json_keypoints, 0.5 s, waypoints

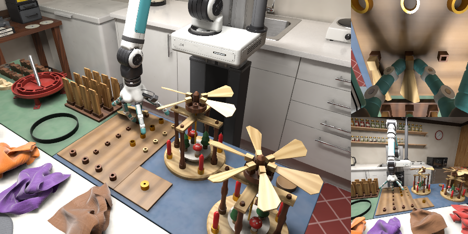R 494 -50 876, 0 0 -100, 59 -81 0, 152, tips 0 -118 127, 112 -36 129, 8 9 149, -72 99 125, -11 -5 149. Base. Camera 1142 616 1509, -66 -49 -57, -58 81 -2
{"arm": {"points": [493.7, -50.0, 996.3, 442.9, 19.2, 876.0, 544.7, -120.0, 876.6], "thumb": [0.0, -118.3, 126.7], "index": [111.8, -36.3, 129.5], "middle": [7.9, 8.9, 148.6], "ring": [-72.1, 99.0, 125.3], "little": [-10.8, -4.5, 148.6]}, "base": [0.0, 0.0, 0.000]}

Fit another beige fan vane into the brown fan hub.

{"arm": {"points": [493.1, -46.2, 1014.9, 445.3, 16.2, 894.7, 540.6, -109.5, 895.1], "thumb": [0.0, -118.4, 126.6], "index": [111.8, -36.2, 129.6], "middle": [-1.2, -0.6, 141.4], "ring": [-72.6, 99.4, 124.9], "little": [1.0, 3.4, 140.7]}, "base": [0.1, 0.0, 0.000]}
